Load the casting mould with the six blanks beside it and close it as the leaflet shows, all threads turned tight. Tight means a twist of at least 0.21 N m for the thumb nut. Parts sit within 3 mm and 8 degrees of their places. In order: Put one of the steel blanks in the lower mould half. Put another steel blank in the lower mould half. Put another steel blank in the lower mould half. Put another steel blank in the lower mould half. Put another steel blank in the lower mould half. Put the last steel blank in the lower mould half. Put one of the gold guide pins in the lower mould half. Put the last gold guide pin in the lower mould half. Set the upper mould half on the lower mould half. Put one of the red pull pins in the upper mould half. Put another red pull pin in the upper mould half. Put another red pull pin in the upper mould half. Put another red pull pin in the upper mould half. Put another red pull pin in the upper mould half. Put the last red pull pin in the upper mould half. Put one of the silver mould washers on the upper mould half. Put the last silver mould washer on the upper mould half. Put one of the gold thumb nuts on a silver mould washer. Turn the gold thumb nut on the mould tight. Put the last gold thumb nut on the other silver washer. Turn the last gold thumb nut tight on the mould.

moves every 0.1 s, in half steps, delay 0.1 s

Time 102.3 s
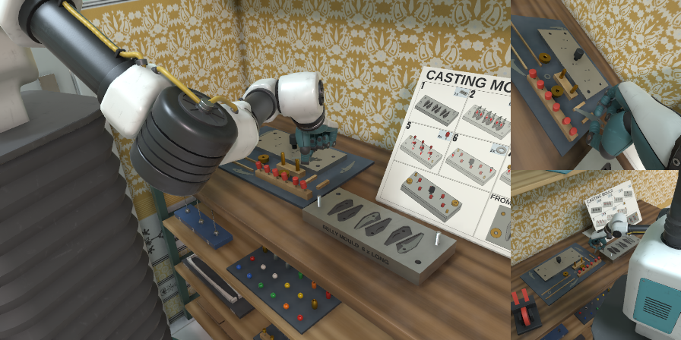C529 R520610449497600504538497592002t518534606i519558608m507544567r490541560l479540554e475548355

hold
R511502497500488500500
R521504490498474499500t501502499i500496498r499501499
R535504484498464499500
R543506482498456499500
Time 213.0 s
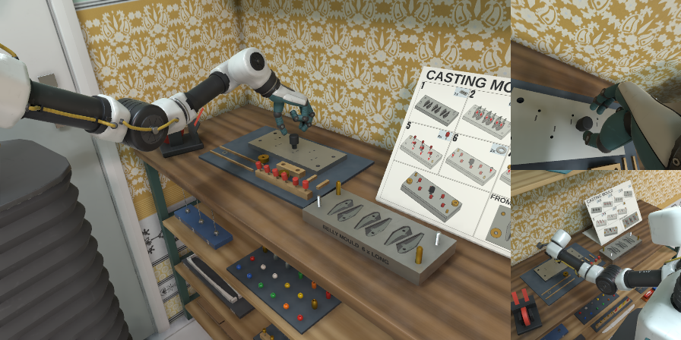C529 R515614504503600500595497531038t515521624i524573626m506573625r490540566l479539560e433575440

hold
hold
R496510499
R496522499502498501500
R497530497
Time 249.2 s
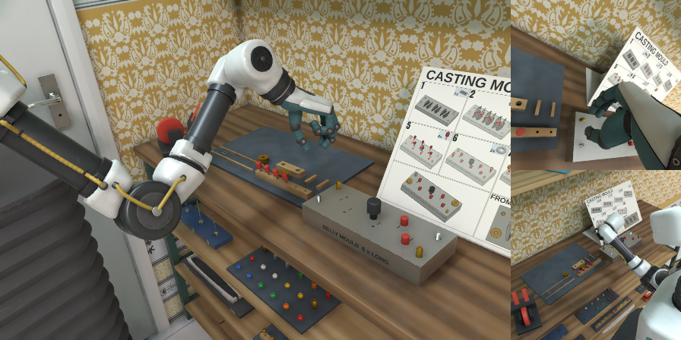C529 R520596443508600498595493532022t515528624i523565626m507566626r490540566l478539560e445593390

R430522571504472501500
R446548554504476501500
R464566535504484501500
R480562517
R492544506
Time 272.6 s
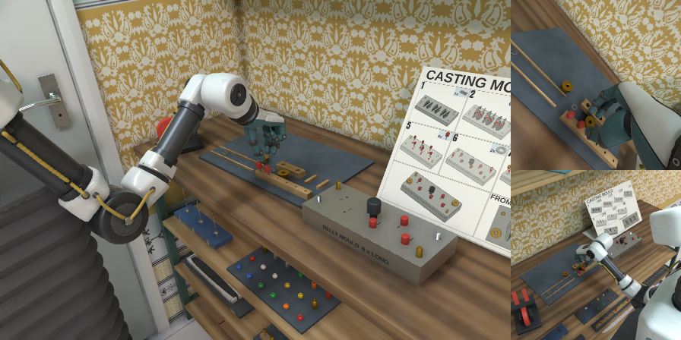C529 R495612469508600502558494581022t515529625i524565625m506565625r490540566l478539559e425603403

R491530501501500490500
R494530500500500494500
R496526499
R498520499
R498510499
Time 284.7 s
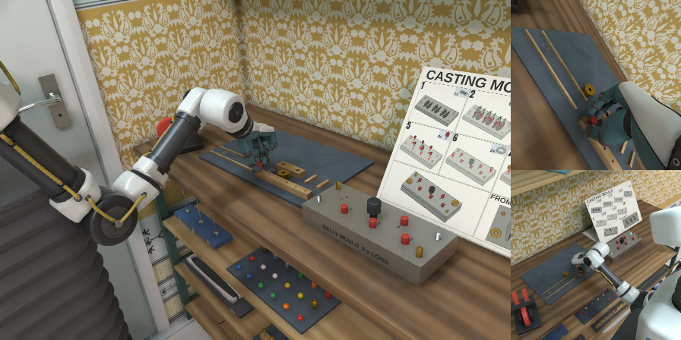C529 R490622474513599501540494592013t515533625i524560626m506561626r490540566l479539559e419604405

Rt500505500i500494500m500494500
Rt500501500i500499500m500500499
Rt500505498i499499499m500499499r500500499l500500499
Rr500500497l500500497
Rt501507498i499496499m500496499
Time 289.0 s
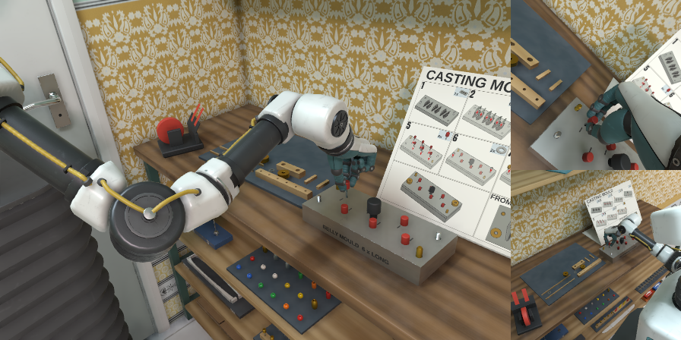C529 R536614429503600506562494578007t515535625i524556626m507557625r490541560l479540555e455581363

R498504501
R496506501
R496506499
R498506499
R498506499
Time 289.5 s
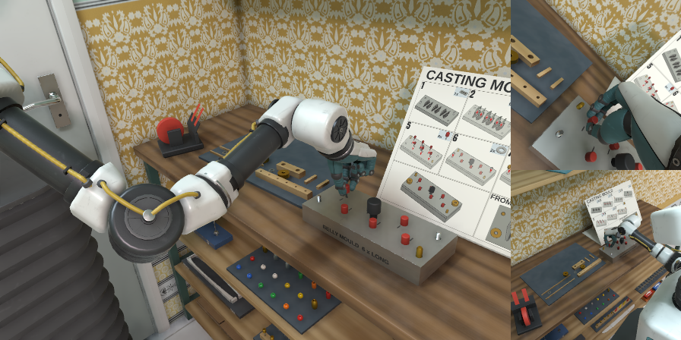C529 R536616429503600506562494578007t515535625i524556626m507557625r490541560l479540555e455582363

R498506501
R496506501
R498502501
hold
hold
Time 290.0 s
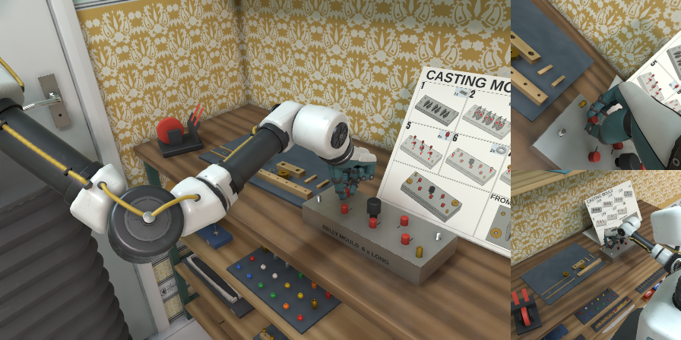C529 R536619429502600506562494578007t515535625i524556626m507557625r490541560l479540555e454582364

R496496499t500506499
Rt500503499i500498499m500499499
Rt500500499i500501500m500501500
Rt500498500i500503500m500503500
Rt500496500i500505500m500504500
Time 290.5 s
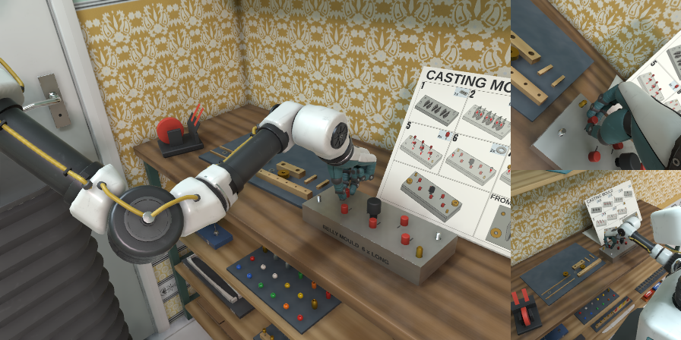C529 R536619429503600506562494578009t515534624i524557626m507558625r490541560l479540555e454582364

Rt500493500i500509500m500507500r500500502l500500501
Rt500496500i500506500m500504500r500499503l500499502
Rl500499504
Rr500500502l501499503
Rr500500502
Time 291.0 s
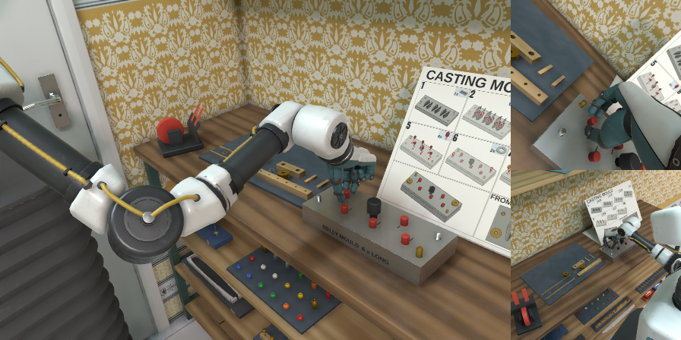C529 R536619429503600506562494578021t515529625i524565626m507564625r490540563l478539558e454582364

Ri500499500r500500502l500500501
Rr500500502l500500501
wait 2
R498488501
R498474501
R498460499
R496452499
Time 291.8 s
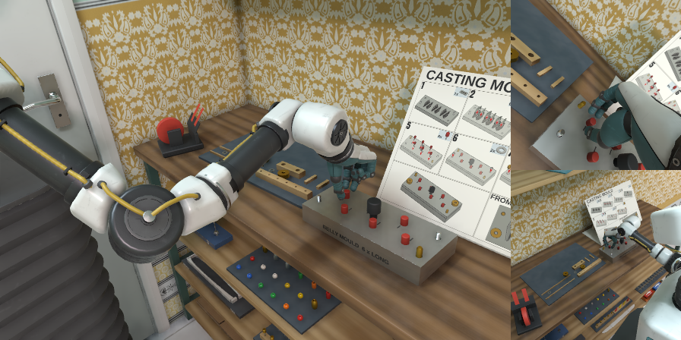C529 R536617429503600506562494578021t515529625i524564626m507564625r490540566l479539559e454582363

R496456499
R498464501
R498478499
hold
hold
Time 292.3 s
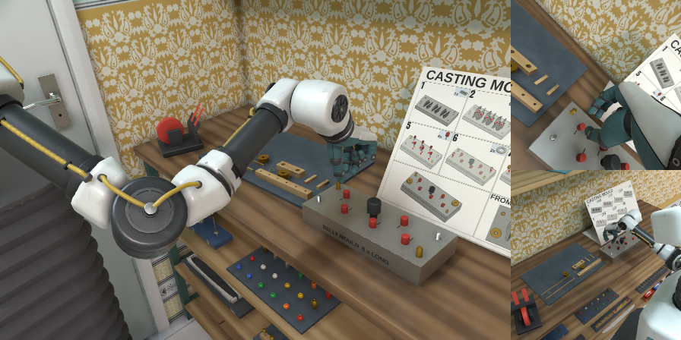C529 R536608429503600506562494578021t515529625i524564626m507564625r490540566l479539559e457578362

hold
R496496501t506503500i501506501m500501500
Rt529515496i502525501m500517504r500499508l500500502
Rt546534483i503551492m500542504r498511537l499501517
Rt543549467i502563478m499566491r493555553l491526542
Rt517555458i500547475m498568473r493599525l483569533
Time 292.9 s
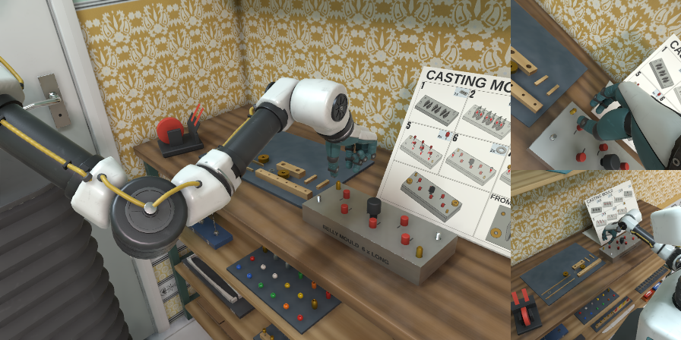C529 R536607429503600506562494578030t545543620i526592626m507584630r490539580l478538565e457578361

Rt491544465i499524483r495586496l482576508
Rt487523482i500508492m498512491
Rt493507495m499498501r500512490
Rt498495506i501496504m500472517r500494504l499505496
Rt493488514i502485512m500419511r503444518l503476512
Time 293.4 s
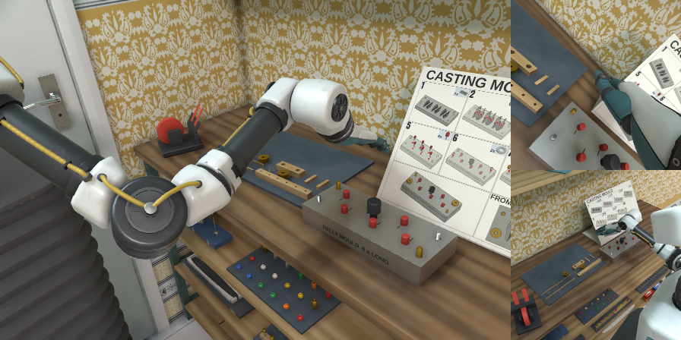C529 R536607429503600506562494578026t558602575i526638603m504647609r483639603l460617591e457578361

Rt485482516i503480513m501399470r506404491l512433506
Rt477481512i502481511m501428443r506415450l517423471
Rt483488507i501489505r503459440l512451451
Rt491495501i500495501l507487465
Rt498498501i499496501m500500493
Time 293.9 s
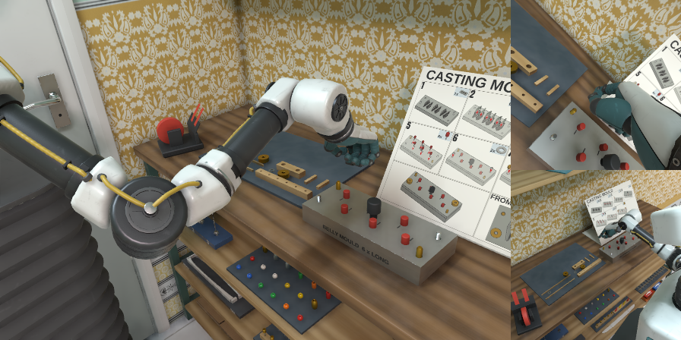C529 R536608429503600506562494578000t535580595i529610622m505539573r490536570l476536569e457578361

Rt500499500i500502498m500501495l501501495
R489498507t500499500i501504497m500501496
R475502520498496499500i501505497l500500498
R456506535498494501500i501505497l500500499
R441510549498492501500i500504497
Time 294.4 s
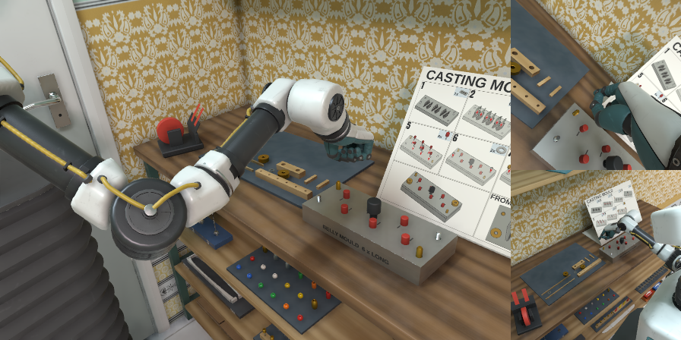C529 R535608430503600506562494578000t533578595i528605624m505540564r490537559l478537555e456580362

R430514558498490501500i500504497
R427514561496490499500i500504497
R426514563496490499500i501504497
R426514563498490501500i501504497
R426514563498490501500i501504497
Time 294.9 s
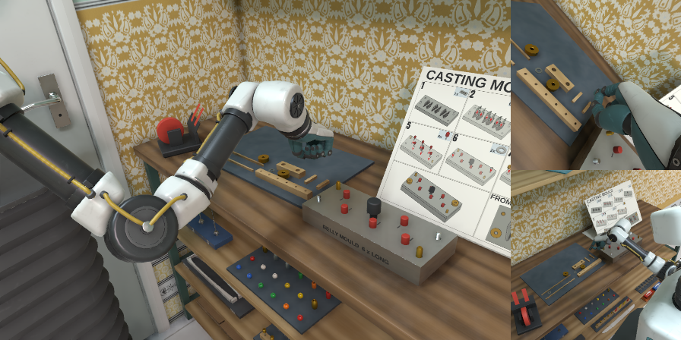C529 R516613446502600503555497584000t533578595i528606624m505540564r490537559l478537554e447591374

R424516563498488501500
R427514559498490501500i500504497
R435514555498492501500i500504497
R452518540498494501500
R473524519498496501500i501504497
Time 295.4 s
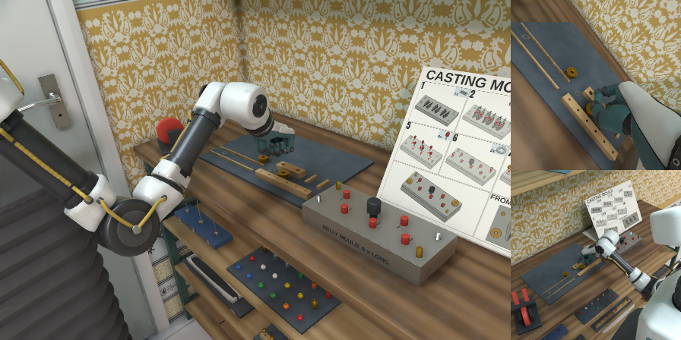C529 R497617463500600501547499588000t533578595i528606624m505540564r490537559l478537554e433601392

R490520505i501504497
R498508499i501504497
R498500499
hold
Ri500504497
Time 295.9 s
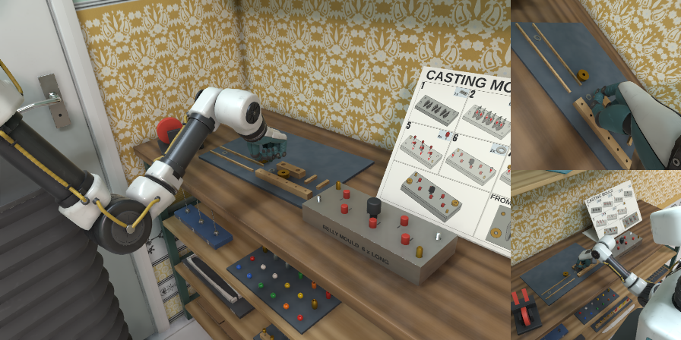C529 R494622465500600500545500589000t533578595i528606624m505540564r490537559l478537554e429603395

R498506501i500504497
R496520501
R496530499501498498500i501504497
R496530499
R498522499
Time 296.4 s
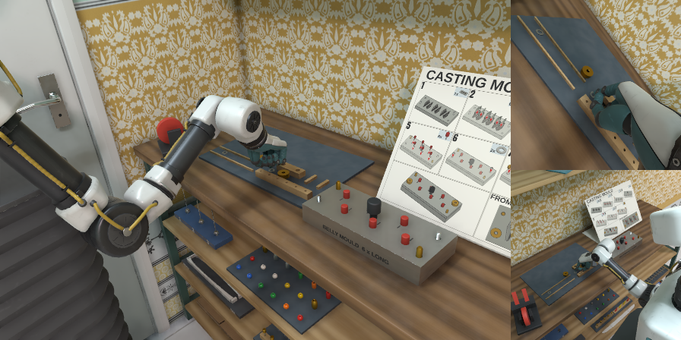C529 R494627465500600500544500590000t533578595i528606624m505540564r490537559l478537554e427603395

R498512499
R498506499i500504497
Ri500503497
hold
Ri500502497
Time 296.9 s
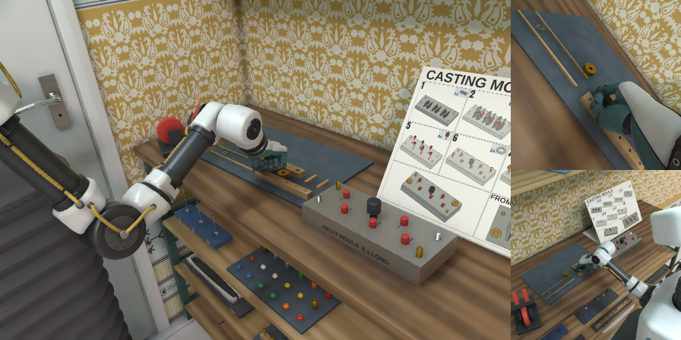C529 R494630465501600501544499590000t533578595i528609622m505540564r490537559l478537554e426604394

Ri500501498
Ri500500499
R498498506
R499498516i500498500
R499498523i500499500
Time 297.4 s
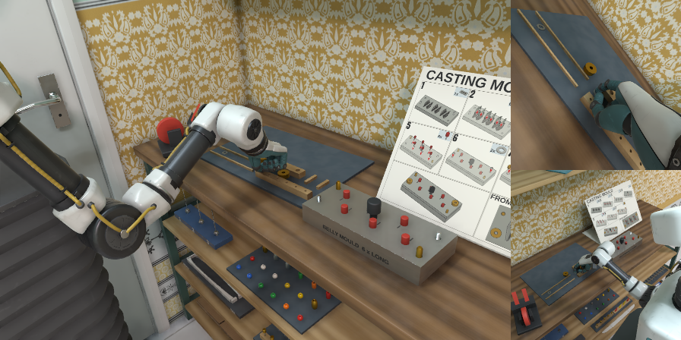C529 R494630466500600500544499590000t533578595i528610620m505540564r490537559l478537554e426604394

R501496523
R501498523i501500501
R502498521
R500498515
R498498506i500498502
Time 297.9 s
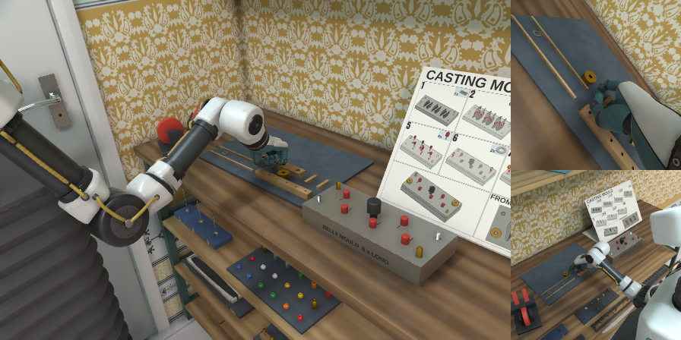C529 R495630472500600500544499590000t533578595i529610620m505540564r490537559l478537554e426603401

Ri500499501
hold
Ri500499501
hold
Ri499498501
hold
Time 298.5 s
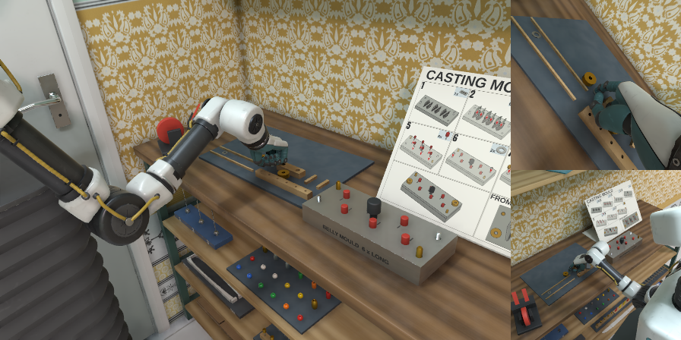C529 R495630473501600501544499590000t533578595i529611621m505540564r490537559l478537554e426603402

hold
R498484499
R498468499i499497501
R498452499i500499500
R496446499i500501500
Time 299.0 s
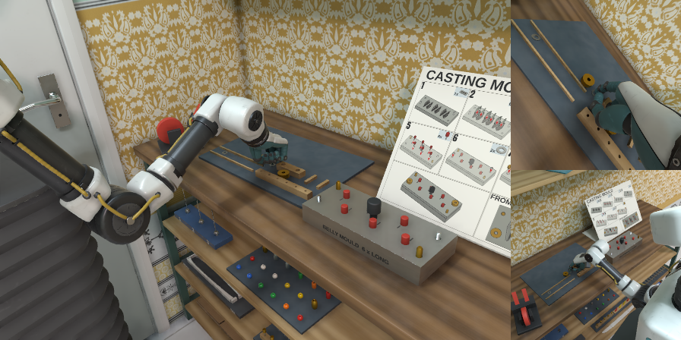C529 R495627473500600500544500590000t533578595i528609622m505540564r490537559l478537554e427602402

R498454499
R498466499
R498480499
hold
hold
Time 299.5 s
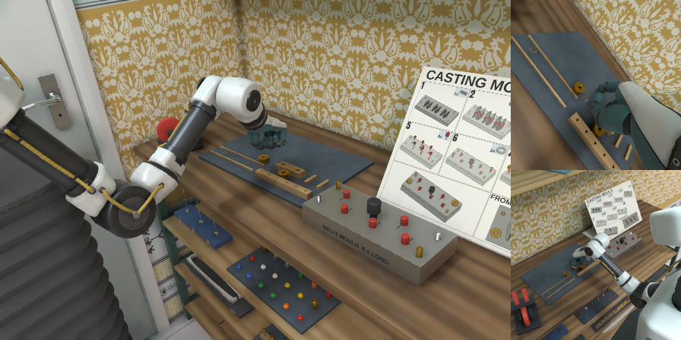C529 R495618472501600500544500590000t533578595i529610622m505540564r490537559l478537554e429601404

hold
Rt499493507i498499500
Rt497473522i494498501m500501503r500501501l500500501
Rt490439531i491497502m501501505r500501503l501500501
Rt488429522i490497502m501502508l501500502
Rt486442506i493497501r500502505l501501504
Rt490464496m500502505
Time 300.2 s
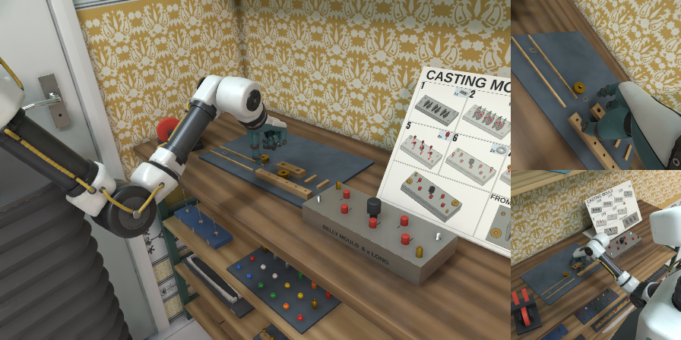C529 R495618472500600500544500590036t525524627i519608623m506541569r490538562l479537556e429601404

Rt495483496
Rr500501501l500501501
Rr500500501
Rr500500501
hold
hold
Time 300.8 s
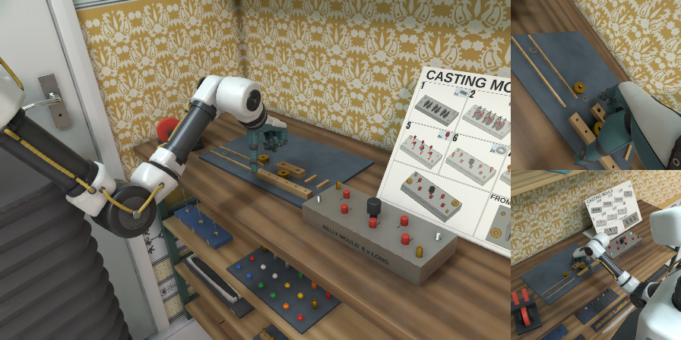C529 R495618472500600500544500590070t515488623i516603625m506543574r490540566l479539559e429601404

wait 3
R502500521501492502500t499513502i499492501
R509502545502480507500t500516500i500488501
R517506566503470509500t500515497i500490500
R520510571503466509500t500510492i500495498
R513518552505476506500t501512484i500492488
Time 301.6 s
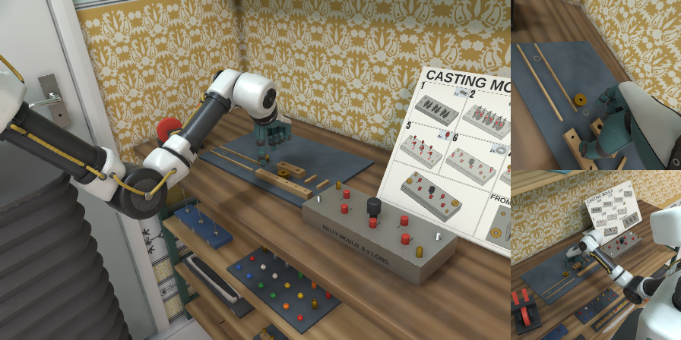C529 R497620483495600501529501596047t515505622i515590626m506543574r490540566l479539559e434596411

R505524525503488503500t501510486i501489482
R498516506t501511491i501490485
Rt500510497i501491493
R496498499501500498500t501511499i501490499
Rt500505500i500494500
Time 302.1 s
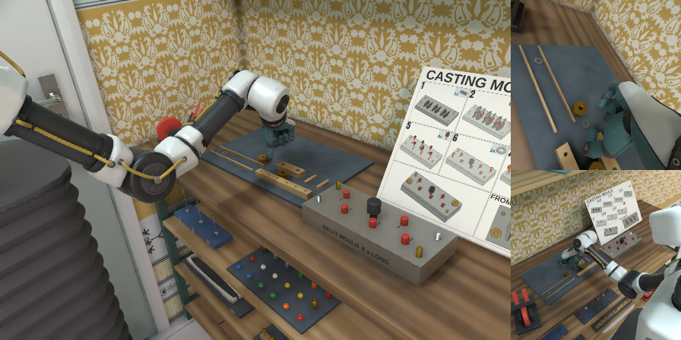C529 R499624488492600502521500598021t517523607i516574608m506543574r490540566l479539559e438591416

Rt500499499i500499499m500500498r500500499l500500499
Rt500498500i501496500m500501500r500501500l501500500
R498496499t500500499r500501500
Rt500503500m500500501r500500501l500500501
Rt500502500i500498499r500499500
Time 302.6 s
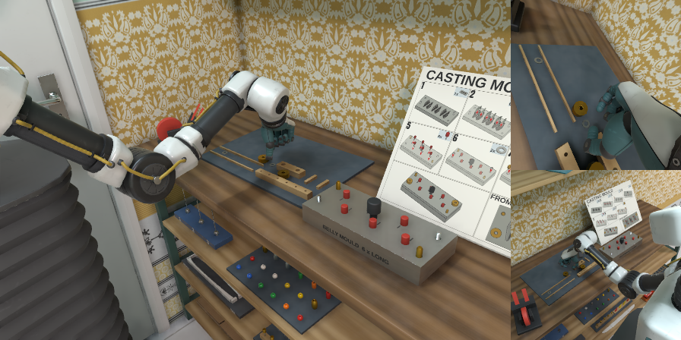C529 R499624488493600502520500598016t517525606i518567608m506544574r490541566l479539559e438591416

hold
Ri500498499r500500499l500500499
Rt500501499i500497499m500500497r500500498l501500497
Rt501501500i500501500m500500501r500501500l501500500
Rm500500501r500500501
hold
R498506501
R498520501
R498530501
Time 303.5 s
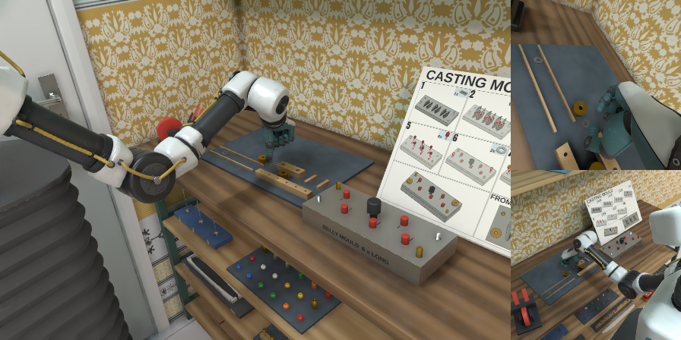C529 R499625488493600502520500598012t518528606i518566607m506543574r490540566l479539560e438591416

R498532499501500498500
R496528499
R496522499
R498512501
hold
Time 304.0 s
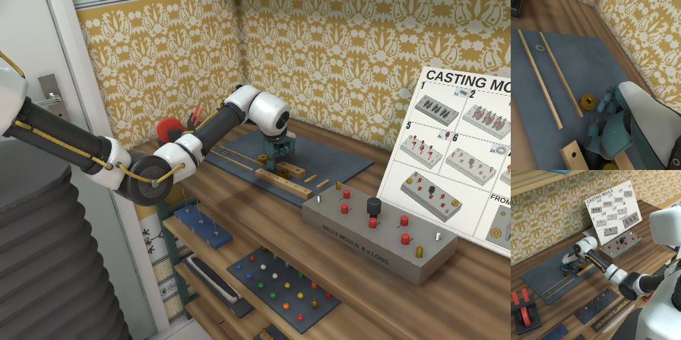C529 R499633488493600502520499598012t518528606i518566607m506543574r490540566l479539560e437592416

Rt499500500
Rt499500501
hold
R498502501496498501500i500500501
R498502501493498502500
hold
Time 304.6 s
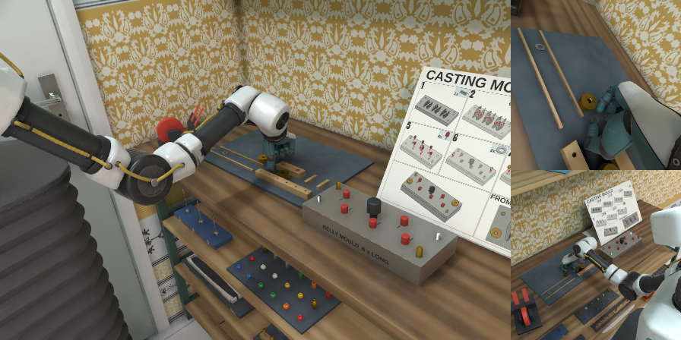C529 R499633488493600502520500598012t518528606i518566607m506543574r490540566l479539560e437591417

hold
Rt499501500i499501501
hold
Rt499504500i500497501
Rt500505500i500496501
Ri500496501
R497500497t501503500i501495500
